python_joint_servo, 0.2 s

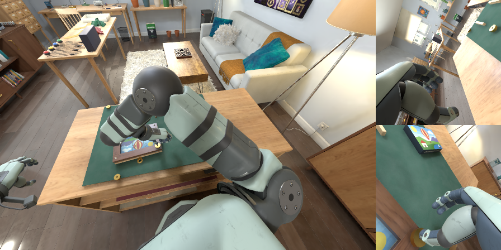R joints 127 -18 35 91 68 -47 94, 439 -107 77, -1 0 -100, -21 -98 1, 39, tips 12 13 104, 20 66 106, 5 65 105, -8 34 55. L joints 162 51 -5 125 2 24 -66, 523 330 157, 41 10 -91, -89 26 -37, 47, tips 12 -10 104, 17 -69 105, 3 -69 105, -11 -69 102. Torso joints 673. Base. Head -34 52. Camera 116 -38 599, 51 -34 -79, -56 -83 0
right.servo_j([2.213, -0.322, 0.615, 1.592, 1.184, -0.819, 1.638])
right.gripper.move(0.039)
right.move_thumb(0.012, 0.013, 0.104)
right.move_index(0.020, 0.066, 0.106)
right.move_middle(0.005, 0.065, 0.105)
right.move_ring(-0.008, 0.034, 0.055)
left.servo_j([2.819, 0.891, -0.082, 2.176, 0.031, 0.416, -1.154])
left.gripper.move(0.047)
left.move_thumb(0.012, -0.010, 0.104)
left.move_index(0.017, -0.069, 0.105)
left.move_middle(0.003, -0.069, 0.105)
left.move_ring(-0.011, -0.069, 0.102)
torso.move(0.673)
base.move(0.000, 0.000, 0.000)
head.move(-0.588, 0.911)

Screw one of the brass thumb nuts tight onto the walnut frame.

right.servo_j([2.279, -0.271, 0.719, 1.826, 1.152, -0.474, 1.435])
right.move_ring(-0.008, 0.034, 0.056)
left.servo_j([2.816, 0.890, -0.079, 2.175, 0.031, 0.418, -1.154])
left.move_thumb(0.012, -0.009, 0.105)
left.move_index(0.018, -0.070, 0.105)
left.move_middle(0.003, -0.069, 0.106)
